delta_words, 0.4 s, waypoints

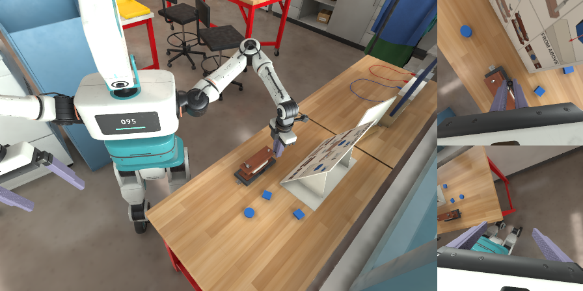R -400 555 304, 25 97 7, -91 26 -32, 128. L 297 810 679, 8 100 4, 37 1 -93, 16. Base. Camera 948, 3 75 66, 100 -4 0

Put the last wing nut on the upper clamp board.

R right 0 L left 8 down 6 away 66 tipaway 1 ccw 17 tipright 2 close 16 B500500500
